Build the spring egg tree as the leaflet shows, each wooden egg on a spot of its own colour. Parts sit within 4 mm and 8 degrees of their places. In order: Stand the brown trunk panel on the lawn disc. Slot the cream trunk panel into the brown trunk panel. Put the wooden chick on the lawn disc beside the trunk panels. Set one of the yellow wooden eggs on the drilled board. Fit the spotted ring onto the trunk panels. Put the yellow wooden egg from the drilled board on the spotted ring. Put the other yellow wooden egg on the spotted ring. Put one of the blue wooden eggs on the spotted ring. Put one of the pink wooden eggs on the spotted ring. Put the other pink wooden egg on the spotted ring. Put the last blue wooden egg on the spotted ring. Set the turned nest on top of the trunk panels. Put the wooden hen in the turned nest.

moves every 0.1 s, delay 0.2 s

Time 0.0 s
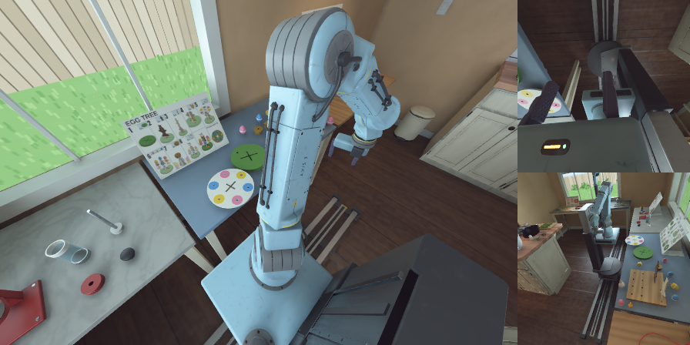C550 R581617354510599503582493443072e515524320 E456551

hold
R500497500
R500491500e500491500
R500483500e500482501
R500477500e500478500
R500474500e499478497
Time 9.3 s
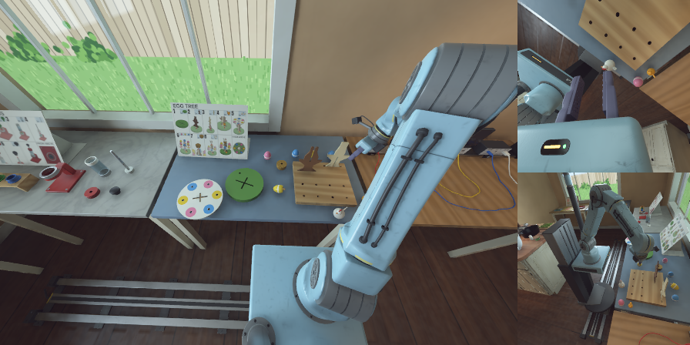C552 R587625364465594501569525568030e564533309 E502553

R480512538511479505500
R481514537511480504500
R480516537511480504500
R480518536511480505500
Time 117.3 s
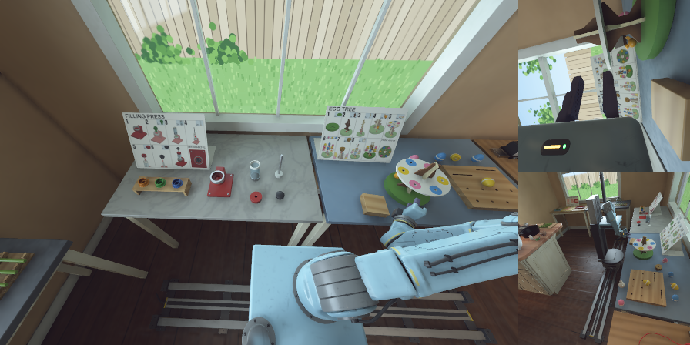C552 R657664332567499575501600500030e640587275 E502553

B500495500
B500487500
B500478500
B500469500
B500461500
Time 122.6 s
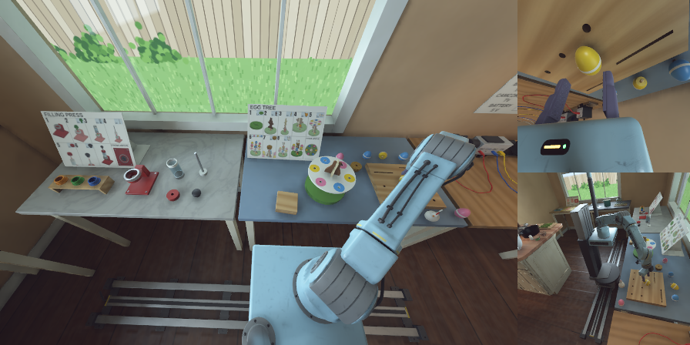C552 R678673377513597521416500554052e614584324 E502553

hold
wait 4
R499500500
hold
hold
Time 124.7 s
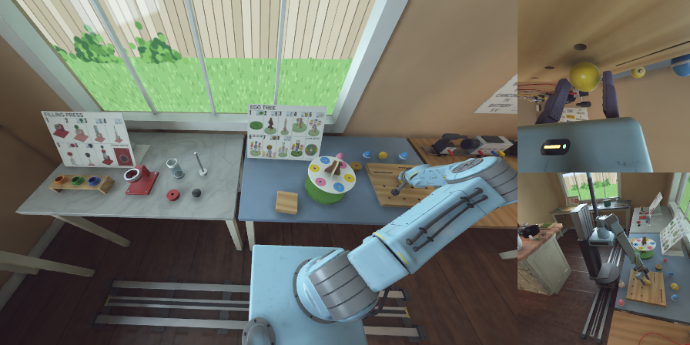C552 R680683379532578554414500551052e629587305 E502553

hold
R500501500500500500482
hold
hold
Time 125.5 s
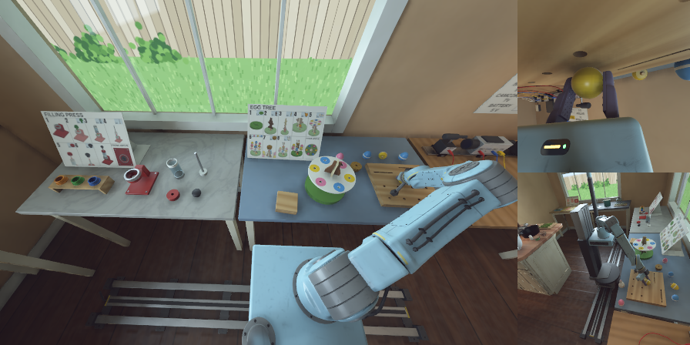C552 R681685380532577554414500551039e630589306 E502553

R500500500500500500490
hold
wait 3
R498489503501502501500
R495478507502504504500
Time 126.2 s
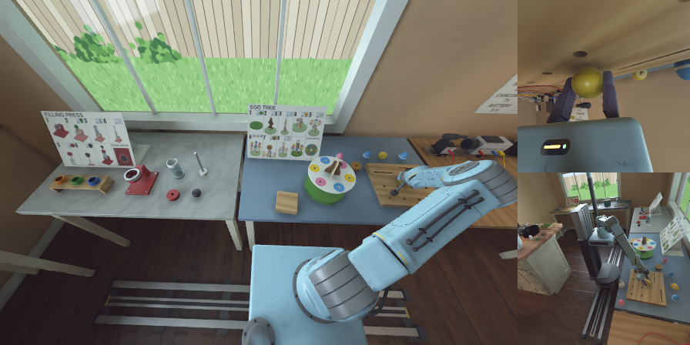C552 R681685380532577554414500551039e630589306 E502553

R488474513505509508500
R482475519507514512500
R477475521508516514500
R474475518508516514500
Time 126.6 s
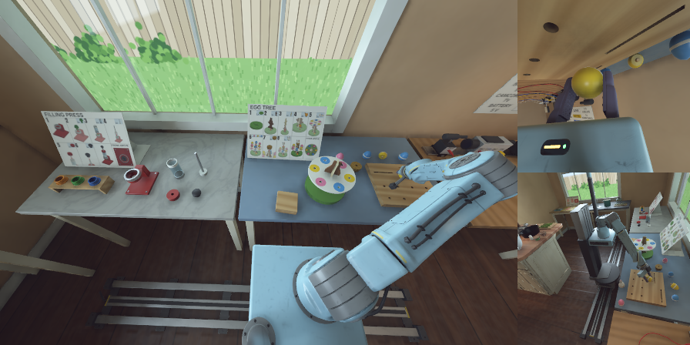C552 R677676384531577556421489560039e626583307 E502553

R472475515508517514500
R470476514508517515500
R469477512508516515500
R468478510508516515500
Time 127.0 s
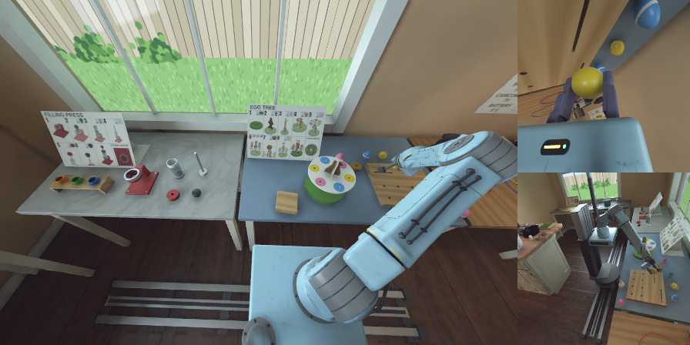C552 R665665392529576558443465574039e618573312 E502553

R467479509507516515500
R467479507507516516500
R466479506507516516500
R466480505507516516500
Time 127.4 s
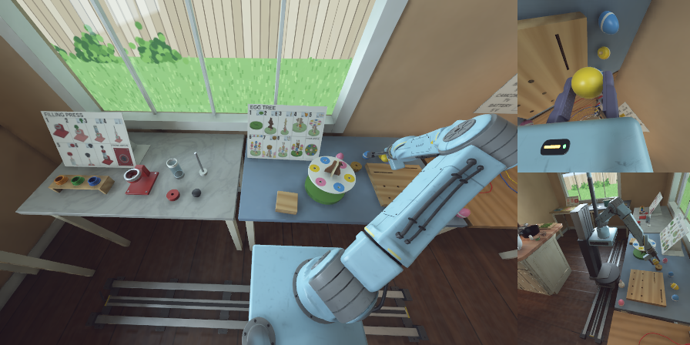C552 R651656396526576560473446580039e610563313 E502553

R464481505506516516500
R464482503506516516500
R463483502506516516500
R464484500506516516500
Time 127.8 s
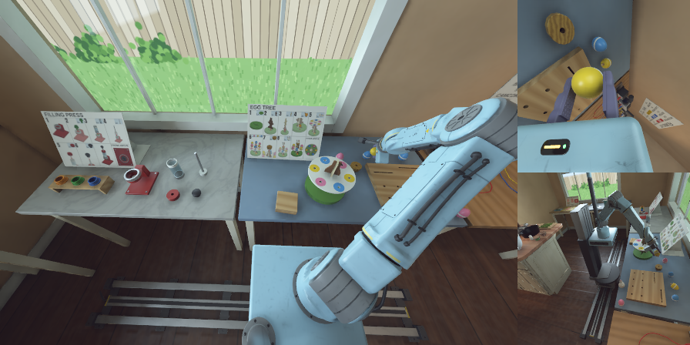C552 R635647399522575562508435576039e603554312 E502553

R462485499506516516500
R462486498506516516500
R462487498506516517500
R462489497505515517500
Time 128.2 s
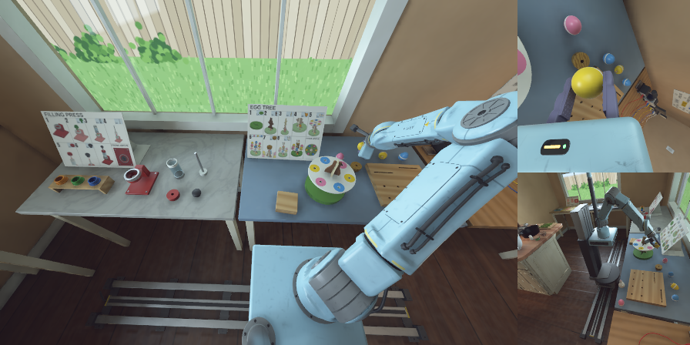C552 R619640398520574564542435563039e600549306 E502553

R462492495505515516500
R461494493505516517500
R461497491504516517500e508502494
R461501489504516517500e509505496
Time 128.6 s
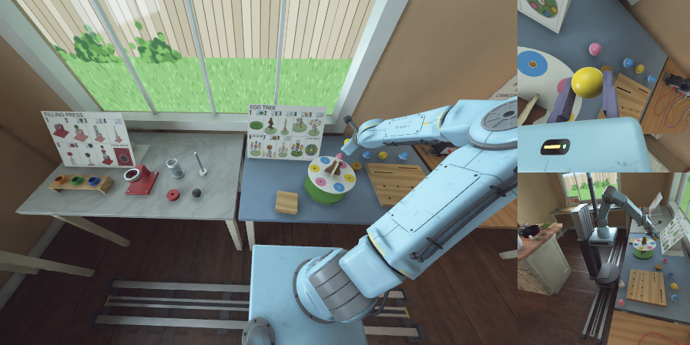C552 R602636397516573566571445544039e601546301 E502553

R463505487504516517500
R465509486504516517500
R467515483504516518500
R471520481504516518500
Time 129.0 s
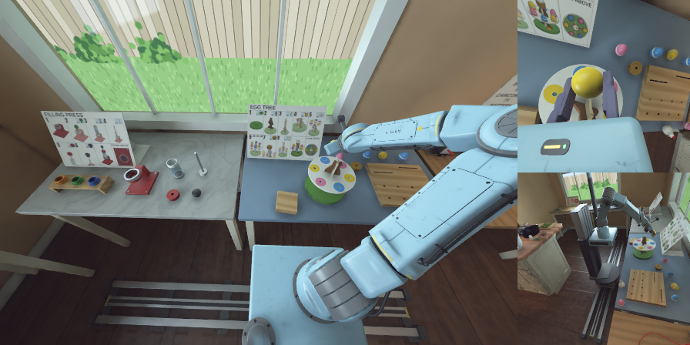C552 R585636391514573567591464521039e604548300 E502553

R476524481504515517500e524530509
R480527481503515517500e526536511
R488526486502511513500
R493524491502507508500
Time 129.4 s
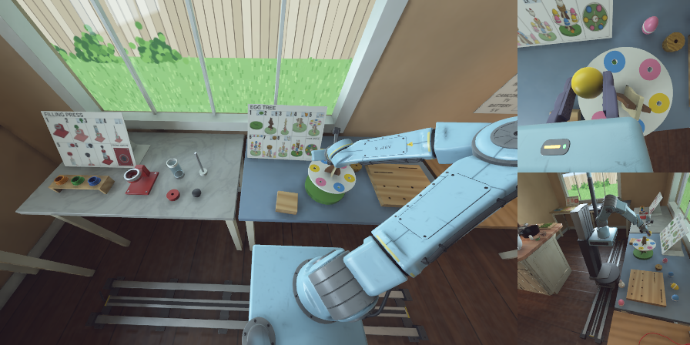C552 R573646383510572568599489497039e612557303 E502553

R496514496501503504500
R499505499
hold
hold
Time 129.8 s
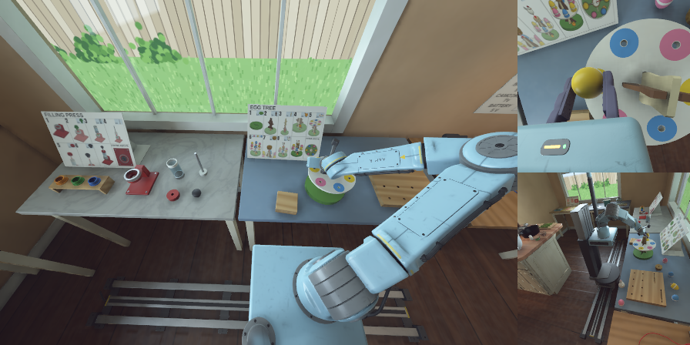C552 R570654380509572569599500488039e619570307 E502553

hold
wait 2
R500503500
R500506500
R501506500
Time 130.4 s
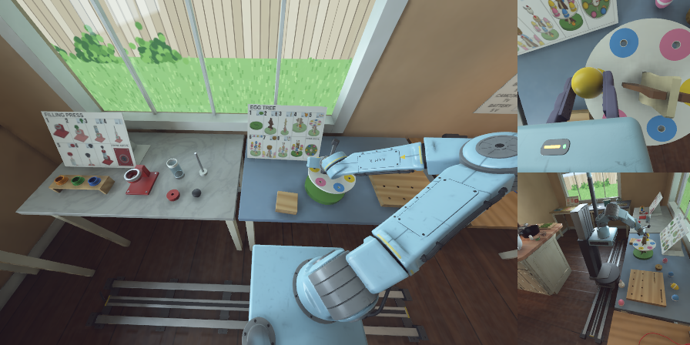C552 R570654380509572569599500488039e619570307 E502553

R501504500
R500503500
R499504500
R500504500
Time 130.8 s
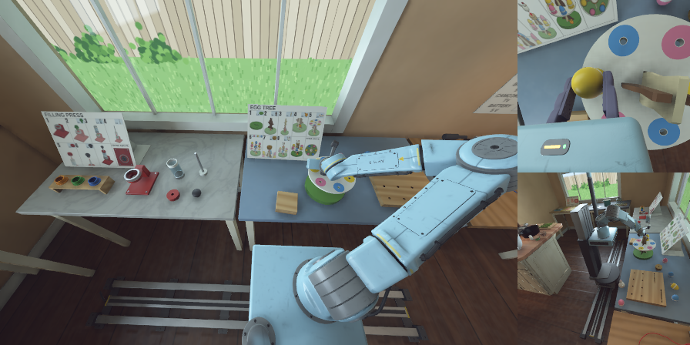C552 R570657380509572569599500488039e620572308 E502553

R500504500
hold
R500501500
hold
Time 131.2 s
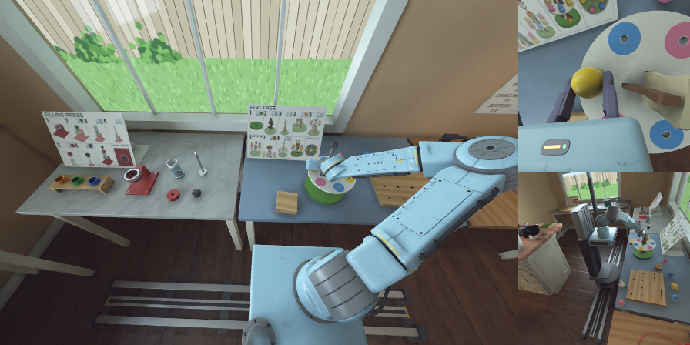C552 R570659380509572569599500488039e621574309 E502553

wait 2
R499504500
R499507500
R500505500
hold
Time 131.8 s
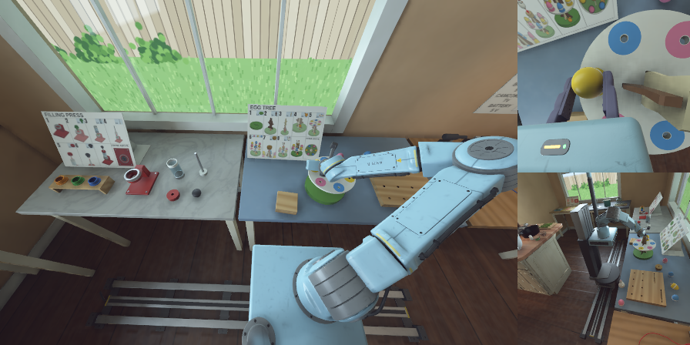C552 R570659380509572569599500488039e621574309 E502553

hold
R500501500
R500501500499500500513
hold
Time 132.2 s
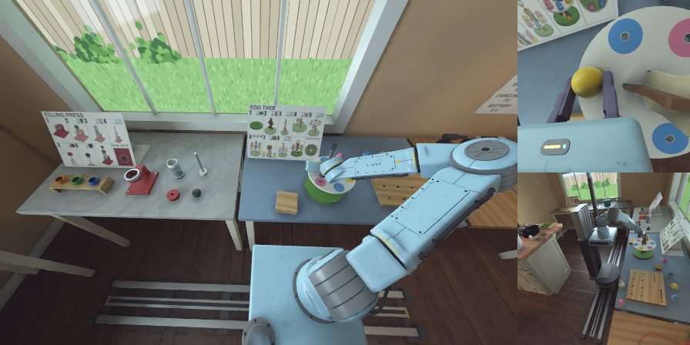C552 R570660380508572569599500488039e621576310 E502553

hold
hold
hold
hold
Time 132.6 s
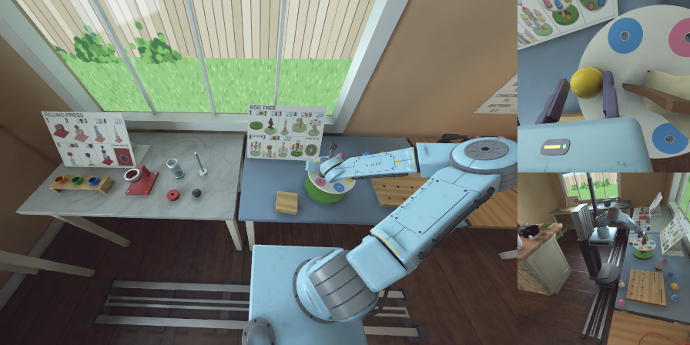C552 R570661380508572569599500488052e621575310 E502553

R501500500
R502498499
R502489499
R501478500e494479489
R501472500e491474486
R501469500e488470484
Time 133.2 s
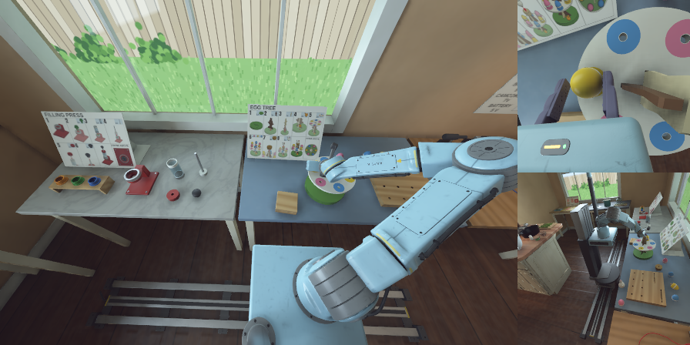C552 R571658380508572569599500488052e620573308 E502553

R500465501e484465482
R500461501e480462478
R500466500e481468480
R500473500e485476484
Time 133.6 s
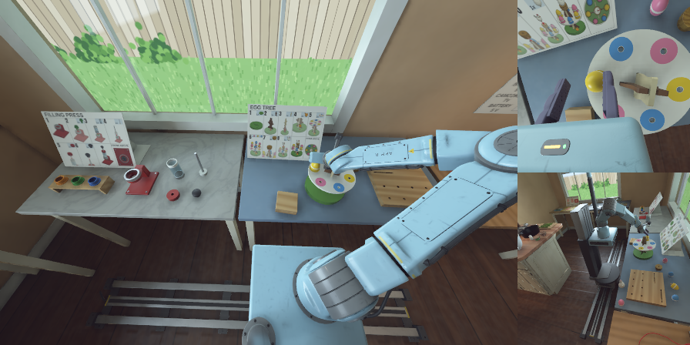C552 R571644380508572569599500488052e615559301 E502553

R500486500e492488492
Re497497498
hold
hold
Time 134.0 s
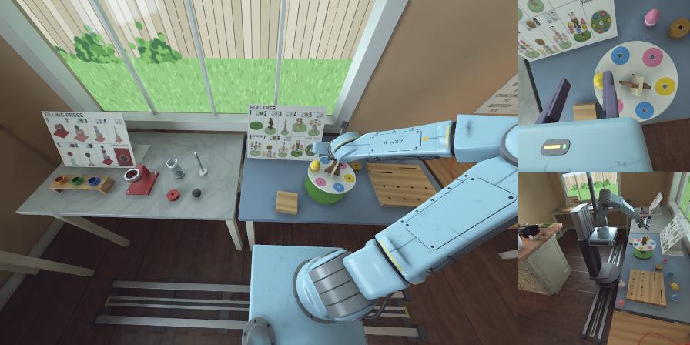C552 R571633380508572569599500488052e609549294 E502553

hold
B500497500
B500491500
B501483500
B501476500
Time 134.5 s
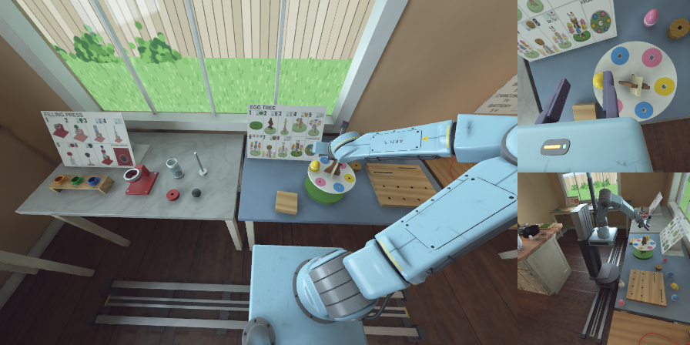C552 R571633380509572569599500488052e609549294 E502553

B500469500
B500463500
B500458500
B500452499
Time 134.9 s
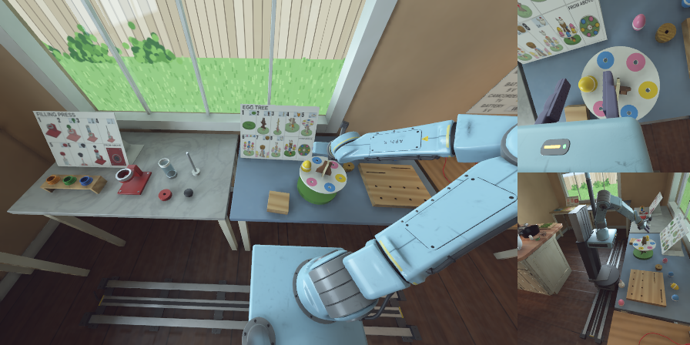C552 R571633380509572569599500488052e607549294 E502553

B500447499
B500444500
B501441500
B501437500
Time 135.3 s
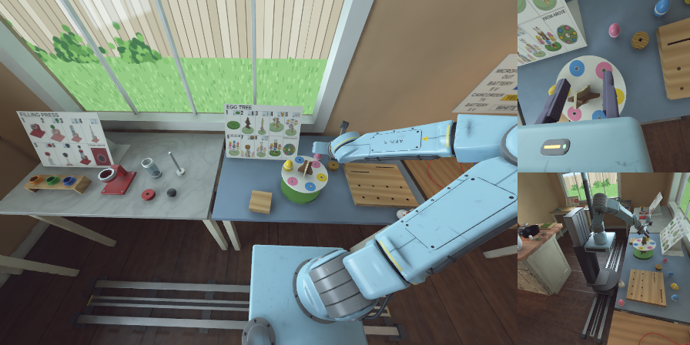C552 R571633380508572569599500488052e606549294 E502553

B500433500
B500431500
B500431499
B501433499
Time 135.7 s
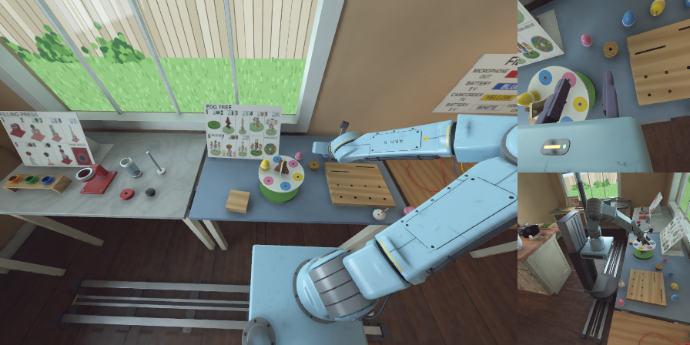C552 R571633380508572569599500488052e605549294 E502553

B501432500
B500432500
B500435500
B501438500
